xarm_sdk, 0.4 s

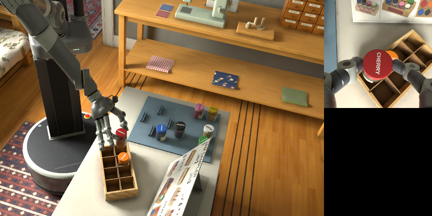R 623 183 958, 59 42 -69, 65 -75 10, 44, tips 0 -35 176, 30 100 174, 0 32 178, -30 106 172. Base. Camera 1603 -92 2087, -65 31 -69, 35 93 8
arm.set_servo_cartesian([623.1, 182.8, 957.9, 171.5, -45.7, 47.2])
arm.set_gripper_position(244)
arm.move_thumb(0.0, -35.3, 175.7)
arm.move_index(30.3, 100.5, 174.4)
arm.move_middle(0.0, 31.8, 177.6)
arm.move_ring(-30.3, 106.2, 171.5)
base.move(0.0, 0.0, 0.0)

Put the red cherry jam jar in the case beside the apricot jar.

arm.set_servo_cartesian([623.1, 184.3, 936.8, 171.4, -45.6, 46.7])
arm.set_gripper_position(164)
arm.move_thumb(0.0, -19.5, 171.7)
arm.move_index(30.3, 100.4, 174.4)
arm.move_middle(0.0, 10.9, 171.4)
arm.move_ring(-30.3, 108.2, 170.1)
